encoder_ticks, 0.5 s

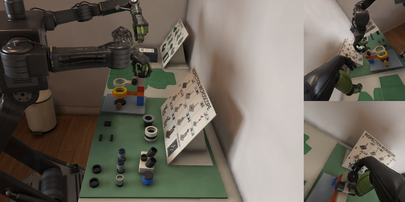R joints 88 -1 -93 79 53 -99 107, 527 59 213, 0 -1 -100, 88 -47 1, 44, tips 14 17 124, 24 76 126, 6 75 125, -10 40 63, -21 39 57. L joints 87 44 -70 50 123 -92 -75, 570 293 312, 1 -18 -98, -9 98 -18, 51, tips 15 -14 124, 24 -80 125, 6 -80 125, -10 -41 66, -21 -39 59. Torso joints 440. Base. Camera 209 -1028 778, 28 79 -54, 95 -30 6
3051,2034,988,2952,2654,925,3268,44,14,17,124,24,76,126,6,75,125,-10,40,63,-21,39,57,3038,2552,1248,2614,3452,1005,1190,51,15,-14,124,24,-80,125,6,-80,125,-10,-41,66,-21,-39,59,440,0,0,2048

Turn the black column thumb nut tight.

3062,2231,980,3087,2738,1356,2642,43,14,18,124,24,76,125,6,75,125,-10,40,65,-21,39,59,3039,2552,1248,2613,3452,1003,1189,51,15,-14,124,24,-80,125,6,-79,125,-10,-41,66,-21,-39,59,439,0,0,2048
